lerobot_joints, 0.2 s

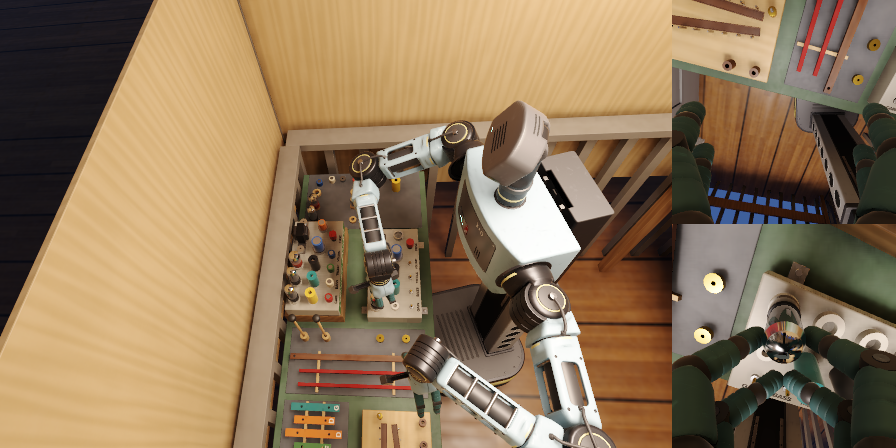R joints 66 18 -85 107 -112 93 -12, 364 8 952, 0 0 -100, 14 -99 0, 24, tips 19 -20 131, 19 21 131, -19 7 127, -19 -8 127. L joints 103 85 -88 133 -79 100 -41, 340 301 1119, 0 0 -100, 0 -100 0, 112, tips 19 66 131, 19 -66 131, -19 -66 131, -19 66 131. Torso joints 783. Base. Camera 447 482 2176, 0 -53 -85, -97 19 -12
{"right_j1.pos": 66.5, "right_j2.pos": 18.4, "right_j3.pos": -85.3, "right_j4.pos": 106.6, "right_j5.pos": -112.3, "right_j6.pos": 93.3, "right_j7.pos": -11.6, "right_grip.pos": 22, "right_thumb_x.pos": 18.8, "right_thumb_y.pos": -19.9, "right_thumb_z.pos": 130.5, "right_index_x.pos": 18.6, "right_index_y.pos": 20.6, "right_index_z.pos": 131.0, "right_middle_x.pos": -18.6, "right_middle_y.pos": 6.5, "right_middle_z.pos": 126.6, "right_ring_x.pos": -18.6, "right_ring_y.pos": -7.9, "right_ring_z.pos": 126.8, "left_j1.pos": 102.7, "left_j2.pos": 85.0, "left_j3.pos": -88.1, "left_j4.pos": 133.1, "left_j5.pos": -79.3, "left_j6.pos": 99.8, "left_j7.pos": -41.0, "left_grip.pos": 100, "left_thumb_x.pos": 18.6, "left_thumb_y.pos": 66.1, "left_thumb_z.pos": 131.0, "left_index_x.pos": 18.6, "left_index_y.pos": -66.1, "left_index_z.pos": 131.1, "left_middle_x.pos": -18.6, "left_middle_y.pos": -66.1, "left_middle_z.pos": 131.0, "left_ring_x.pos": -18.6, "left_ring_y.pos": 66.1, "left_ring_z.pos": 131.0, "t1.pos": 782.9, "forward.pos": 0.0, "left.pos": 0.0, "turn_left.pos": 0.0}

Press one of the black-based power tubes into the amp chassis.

{"right_j1.pos": 66.1, "right_j2.pos": 18.6, "right_j3.pos": -85.6, "right_j4.pos": 106.5, "right_j5.pos": -112.8, "right_j6.pos": 92.9, "right_j7.pos": -11.7, "right_grip.pos": 8, "right_thumb_x.pos": 18.8, "right_thumb_y.pos": -9.5, "right_thumb_z.pos": 127.5, "right_index_x.pos": 18.6, "right_index_y.pos": 3.5, "right_index_z.pos": 125.3, "right_middle_x.pos": -18.6, "right_middle_y.pos": 5.8, "right_middle_z.pos": 126.2, "right_ring_x.pos": -18.6, "right_ring_y.pos": -6.5, "right_ring_z.pos": 125.9, "left_j1.pos": 102.7, "left_j2.pos": 85.0, "left_j3.pos": -88.1, "left_j4.pos": 133.1, "left_j5.pos": -79.3, "left_j6.pos": 99.8, "left_j7.pos": -41.0, "left_grip.pos": 100, "left_thumb_x.pos": 18.6, "left_thumb_y.pos": 66.1, "left_thumb_z.pos": 131.0, "left_index_x.pos": 18.6, "left_index_y.pos": -66.1, "left_index_z.pos": 131.0, "left_middle_x.pos": -18.6, "left_middle_y.pos": -66.1, "left_middle_z.pos": 131.0, "left_ring_x.pos": -18.6, "left_ring_y.pos": 66.1, "left_ring_z.pos": 131.0, "t1.pos": 782.9, "forward.pos": 0.0, "left.pos": 0.0, "turn_left.pos": 0.0}
